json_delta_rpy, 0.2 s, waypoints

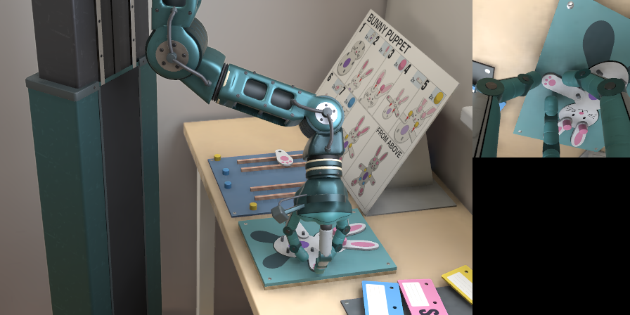R 319 28 31, 0 0 -100, -56 83 0, 30, tips 0 -22 152, 21 12 152, -20 12 152. Base. Camera 722 -1007 831, -42 77 -48, 87 49 3

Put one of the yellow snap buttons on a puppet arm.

{"arm": {"position": {"x": -0.1, "y": 0.0, "z": 9.8}, "grip": 0.21, "thumb": {"thumb_x": 0.0, "thumb_y": -0.5, "thumb_z": 0.0}, "index": {"index_x": 0.0, "index_y": -0.1, "index_z": 0.1}, "middle": {"middle_x": -0.1, "middle_y": -0.1, "middle_z": 0.1}}, "base": {"forward": -0.1, "left": 0.0, "turn_left": 0.0}}
